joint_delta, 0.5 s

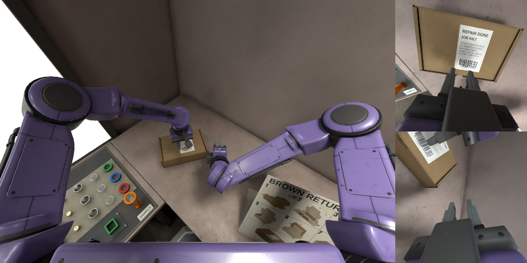R joints 101 24 50 129 -126 -107 73, 474 -88 179, 86 -7 -50, 50 -4 86, 28. L joints 113 9 40 88 -42 -58 85, 517 71 123, 0 0 -100, 25 -97 0, 29. Torso joints 788. Base. Head 0 52. Camera 126 -1 737, 62 0 -79, 0 -100 0

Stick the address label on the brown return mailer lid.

R501501501502502499500500 L676712422704477470444524 T499 B500500500
